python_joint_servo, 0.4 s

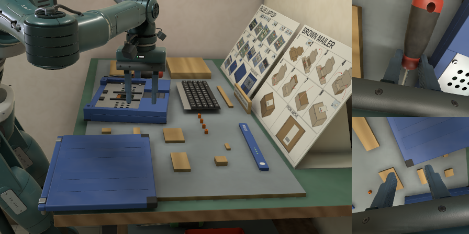R joints 78 75 -77 129 -92 93 -21, 343 -294 141, 0 0 -100, -96 27 0, 48. L joints 101 44 -121 110 -90 66 56, 421 196 52, -1 0 -100, -14 -99 0, 26. Torso joints 416. Base. Camera 151 -1304 506, 25 90 -37, 97 -25 3
right.servo_j([1.364, 1.310, -1.349, 2.250, -1.601, 1.618, -0.364])
right.gripper.move(0.048)
left.servo_j([1.756, 0.765, -2.106, 1.913, -1.574, 1.151, 0.970])
left.gripper.move(0.026)
torso.move(0.416)
base.move(0.000, 0.000, 0.000)

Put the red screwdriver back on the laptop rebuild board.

left.servo_j([1.696, 0.749, -2.122, 1.885, -1.624, 1.104, 0.978])
left.gripper.move(0.013)
